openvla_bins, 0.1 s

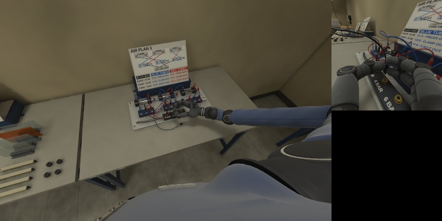R 58 -21 944, -94 -15 31, 31 -76 56, 2, tips 0 -15 160, 15 7 161, -15 11 162. Base. Head -16 53. Camera 830, 0 -60 -80

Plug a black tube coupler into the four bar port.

128 128 129 128 128 128 0 128 128 128 128 128 128 128 128 128 128 128 128 128 128
